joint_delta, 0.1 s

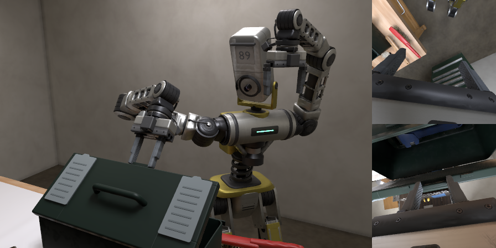R joints 46 115 -19 119 -95 86 -120, 337 -514 312, 45 -45 -77, 70 71 0, 50. L joints 161 -3 -109 61 -18 109 -116, 275 -50 468, 0 0 -100, 0 100 0, 110. Torso joints 414. Camera 1093 -651 614, -92 31 -25, 32 95 0

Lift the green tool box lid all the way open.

R389464630392479523443495 L499499500500500499500500
